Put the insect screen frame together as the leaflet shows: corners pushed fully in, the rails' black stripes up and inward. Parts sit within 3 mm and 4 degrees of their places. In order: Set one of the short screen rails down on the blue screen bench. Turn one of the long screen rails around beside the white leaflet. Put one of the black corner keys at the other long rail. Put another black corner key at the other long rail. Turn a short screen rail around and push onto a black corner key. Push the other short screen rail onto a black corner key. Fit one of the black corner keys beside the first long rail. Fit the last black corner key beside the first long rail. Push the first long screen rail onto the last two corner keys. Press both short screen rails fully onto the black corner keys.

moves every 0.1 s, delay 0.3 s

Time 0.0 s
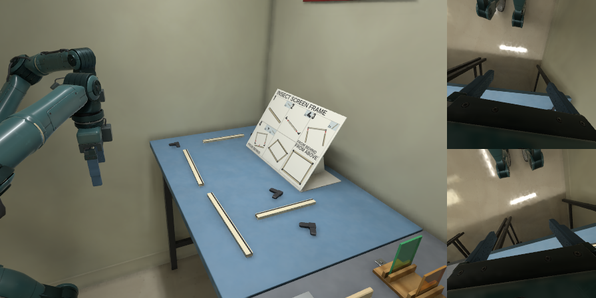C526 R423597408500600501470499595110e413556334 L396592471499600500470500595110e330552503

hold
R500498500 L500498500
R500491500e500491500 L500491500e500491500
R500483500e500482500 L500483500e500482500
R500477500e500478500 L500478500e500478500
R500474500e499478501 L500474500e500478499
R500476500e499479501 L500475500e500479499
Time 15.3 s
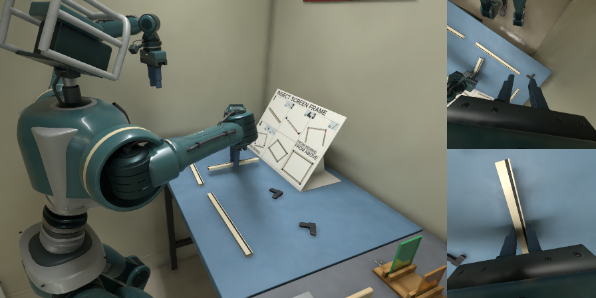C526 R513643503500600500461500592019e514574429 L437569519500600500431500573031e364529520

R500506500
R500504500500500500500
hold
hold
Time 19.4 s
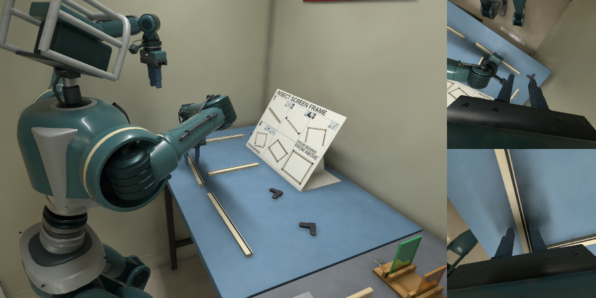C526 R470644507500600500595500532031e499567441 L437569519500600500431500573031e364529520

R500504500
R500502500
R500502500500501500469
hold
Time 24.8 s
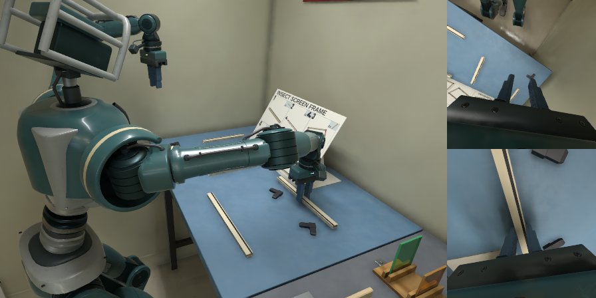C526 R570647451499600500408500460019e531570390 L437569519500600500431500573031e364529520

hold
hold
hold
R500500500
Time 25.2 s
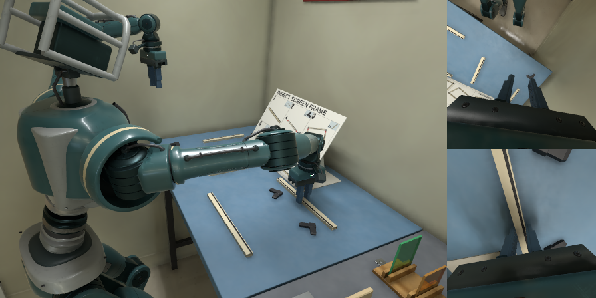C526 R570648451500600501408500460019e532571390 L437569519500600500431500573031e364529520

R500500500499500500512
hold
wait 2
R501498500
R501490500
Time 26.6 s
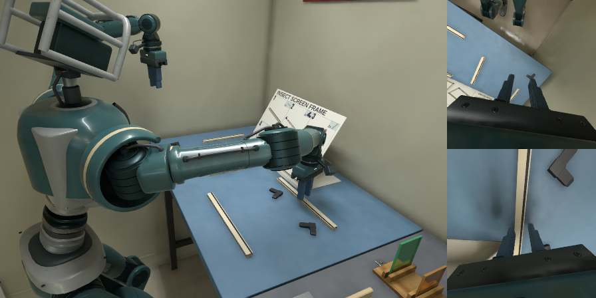C526 R570642448500600500429500429027e532568387 L437569519500600500431500573031e364529520

R497498490500462500500
R497497490500462501500e499497488
R497498490500462501500
R497498491500462500500
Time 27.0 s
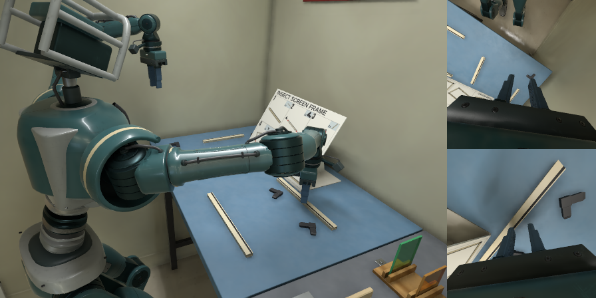C526 R569641444500600500480500402027e532568381 L437569519500600500431500573031e364529520

R498498490500462500500
R498498490500462501500
R497499490500462501500
R497499490500462500500
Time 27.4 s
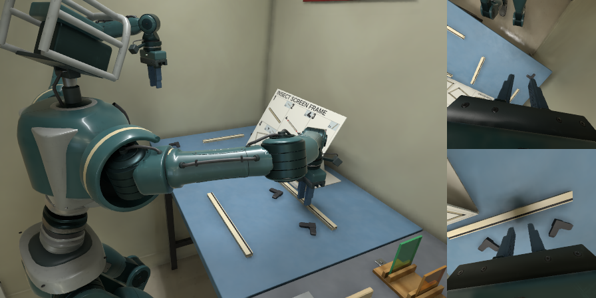C526 R567639440500600500538500408027e532568376 L437569519500600500431500573031e364529520

R498498490500463500500
R498498490500463500500e498498489
R497499491500462501500e498497491
R497499490500462501500
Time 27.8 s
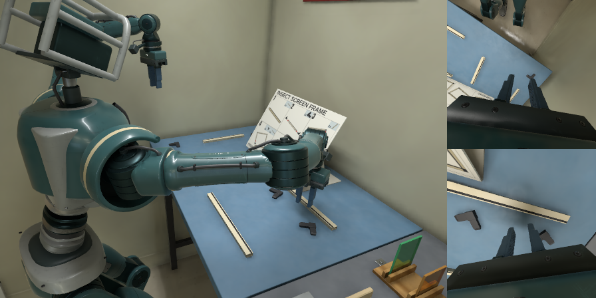C526 R567639435500600500583500444027e532569370 L437569519500600500431500573031e364529520

R497499490500462501500
R498499490500462500500
R498500490500462500500
R497500490500462501500
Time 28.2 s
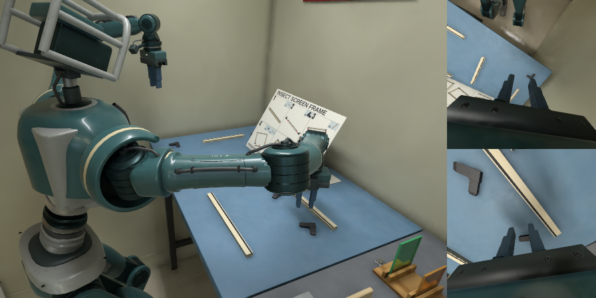C526 R565638431500600500600500499027e531568366 L437569519500600500431500573031e364529520

R497499490500462501500
R498499490500462500500e497498490
R498499491500462500500
R497500490500462500500
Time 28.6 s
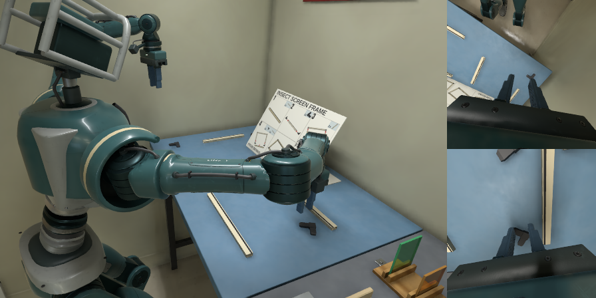C526 R564638426500600500583500555027e531570361 L437569519500600500431500573031e364529520

R497500490500464501500
R498500493500472501500
R499500496500482500500
R499500497500491500500
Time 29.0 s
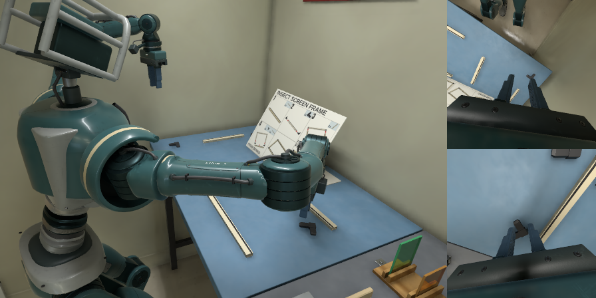C526 R563638421500600500539500592027e529570356 L437569519500600500431500573031e364529520

R500500499
hold
hold
hold
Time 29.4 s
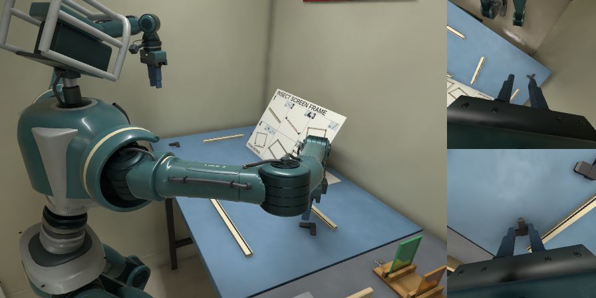C526 R563637420500600500516500599027e529571354 L437569519500600500431500573031e364529520

R501506499
R502512498
R502515499
R501516500
R500515500
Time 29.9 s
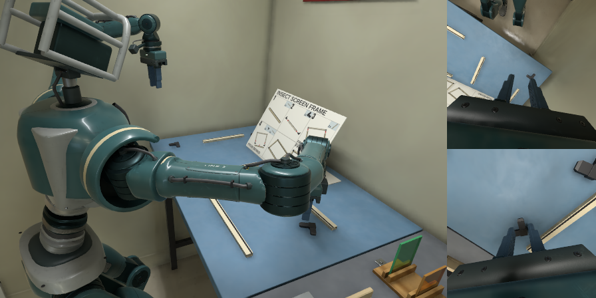C526 R563638420500600500517500599027e529571354 L437569519500600500431500573031e364529520

R500513500
R500510499
R500507500
hold
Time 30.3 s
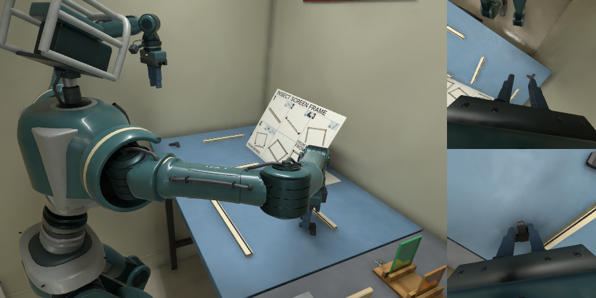C526 R564645419500600500516500599027e529573355 L437569519500600500431500573031e364529520

hold
R500502500500500500473
hold
hold
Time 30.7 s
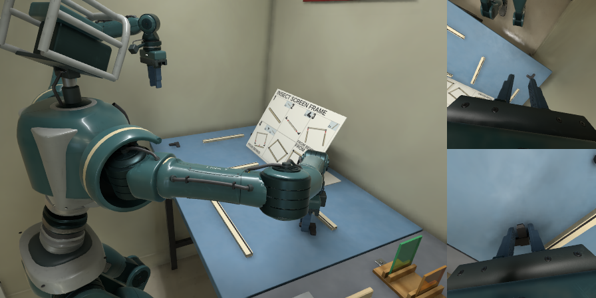C526 R564648419500600500517500599027e529574355 L437569519500600500431500573031e364529520

hold
hold
R500496499
R500489499
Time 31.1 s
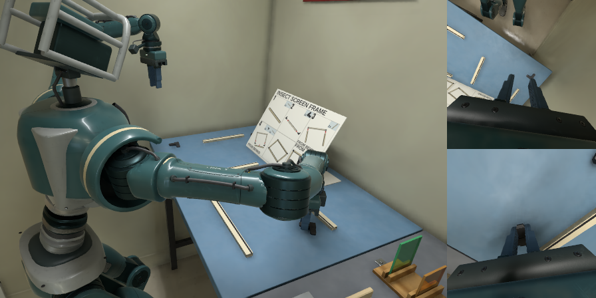C526 R564648420500600501517499599015e529574355 L437569519500600500431500573031e364529520

R500479500e499490499
R500475500
R500484500
R500496500
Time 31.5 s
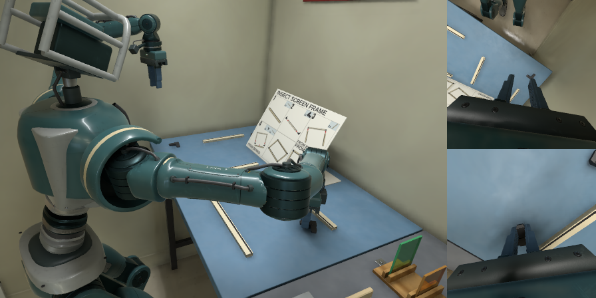C526 R564645419500600500517500599015e529574355 L437569519500600500431500573031e364529520

R500500500
hold
hold
R497500507500508500500 L503500511500496500496
R494500514500517500500 L506501525500491500500
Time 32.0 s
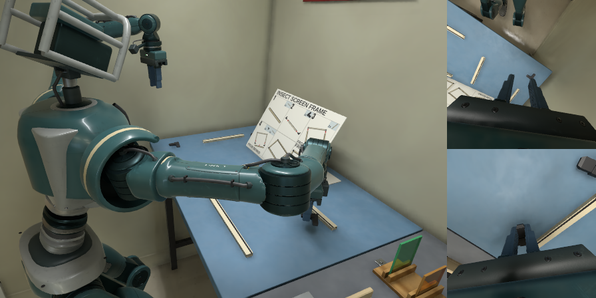C526 R564639419500600500517500599015e529571354 L437569519500600500431500573031e364529520

R490500522500526500500 L510502539500486500500
R487500527500533500500 L512503548500483500500e517501504
R487500528500537500500 L513504552500481500500e521501504
R487500529500538500500 L513505553500480500500e525504505
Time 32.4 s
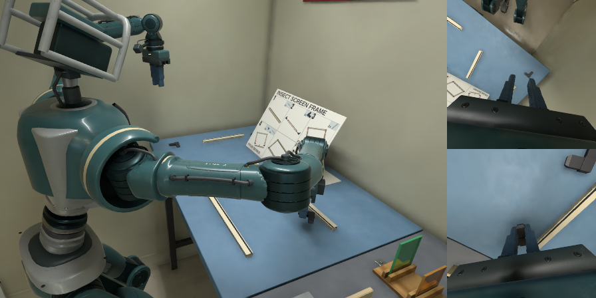C526 R562639423500600500534500594015e529570356 L439569527500600500425500566027e365530520

R487500529500537500500 L513507553500481500500e529507505
R487500529500537499500 L513509551501482500500e531508504
R486500529500537499500 L510507539501486500500
R486500529500537500500 L506505525501491500500
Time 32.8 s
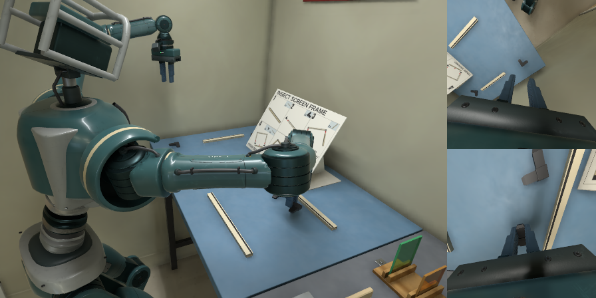C526 R556639436500600500579500561015e531569365 L443571550500600499409500541027e375531523

R487500528501538500500 L503502512501495500500
R487501527500536500500 L501500504
R490501521500528500500e499495521
R494500514500518499500
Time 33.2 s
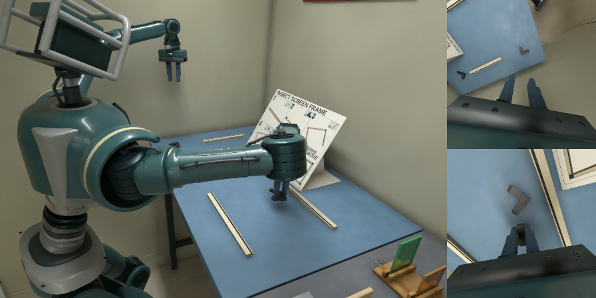C526 R549639449500600500600500509015e532568376 L447573565500600500403500524027e386534524

R497499507500509499500
hold
hold
hold
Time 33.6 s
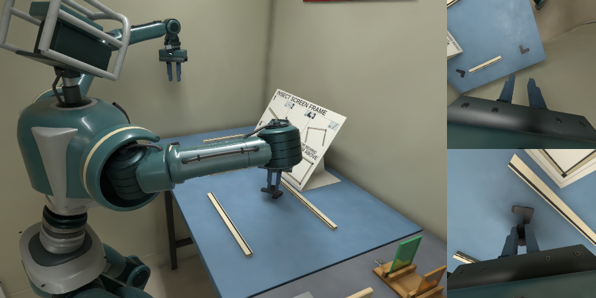C526 R545639457500600500596500472015e532566385 L447573565500600500403500523027e387534525

hold
B500501498
B501504490
B503508480
B504512469
B505515459
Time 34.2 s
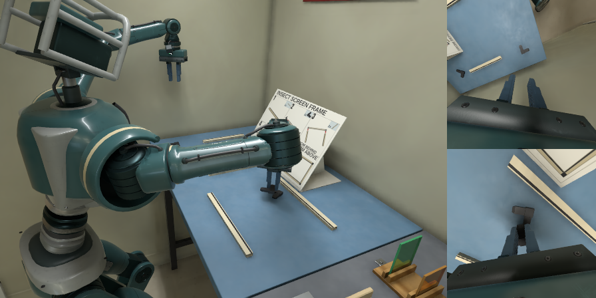C526 R545639457500600500596500471015e531566385 L447573565500600500403500523027e387534525

B506519451
B508522443
B509524436
B509526430
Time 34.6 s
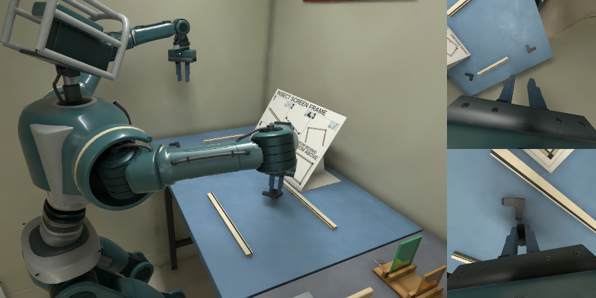C526 R546639449500600500593500463015e527566379 L459573566500600500405500532027e395534531

B510528427
B511529424
B511529423
B511529423
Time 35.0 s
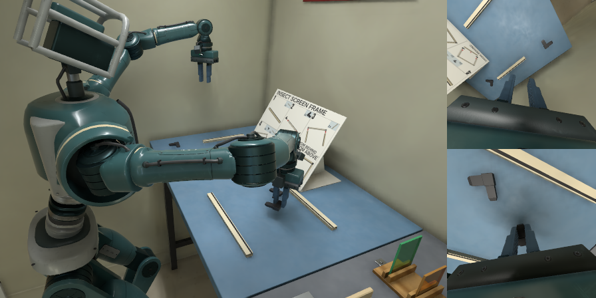C526 R547639432500600500584500445015e514566366 L484573563500600500413500550027e415534541

L500500499 B510528425
B510527428
B509525432
B508523439
